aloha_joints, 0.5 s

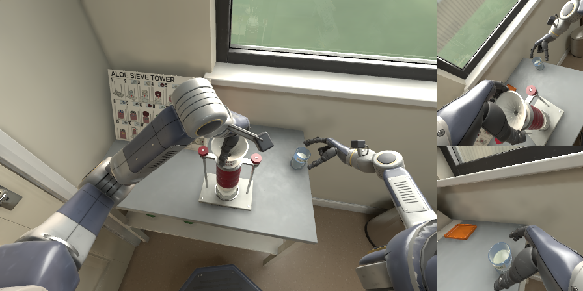R joints 88 49 -84 69 101 -49 -11, 509 -392 81, 18 68 -71, 97 -26 0, 96, tips 15 -9 124, 23 102 125, 6 102 125, -10 41 66, -21 39 60. L joints -1 60 -51 106 36 -105 35, 412 -73 281, 0 4 -100, -80 61 3, 87, tips 16 5 124, 21 -98 124, 4 -97 125, -13 -97 121, -28 -92 108. Torso joints 609. Base. Head -5 52. Camera 108 -9 684, 62 -5 -79, -9 -100 0
[-0.015, 1.040, -0.893, 1.857, 0.622, -1.835, 0.602, 0.91, 0.016, 0.005, 0.124, 0.021, -0.098, 0.124, 0.004, -0.097, 0.125, -0.013, -0.097, 0.121, -0.028, -0.092, 0.108, 1.537, 0.858, -1.462, 1.211, 1.767, -0.856, -0.189, 1.00, 0.015, -0.009, 0.124, 0.023, 0.102, 0.125, 0.006, 0.102, 0.125, -0.010, 0.041, 0.066, -0.021, 0.039, 0.060, 0.609, 0.000, 0.000, 0.000, -0.089, 0.900]

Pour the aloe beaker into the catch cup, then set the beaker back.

[-0.023, 1.143, -0.863, 1.836, 0.708, -1.877, 0.631, 1.00, 0.015, 0.013, 0.123, 0.021, -0.107, 0.123, 0.004, -0.106, 0.125, -0.013, -0.107, 0.121, -0.028, -0.102, 0.104, 1.521, 0.803, -1.485, 1.216, 1.724, -0.802, -0.186, 1.00, 0.015, -0.009, 0.124, 0.023, 0.102, 0.125, 0.006, 0.103, 0.125, -0.010, 0.041, 0.066, -0.022, 0.039, 0.060, 0.607, 0.000, 0.000, 0.000, -0.089, 0.900]
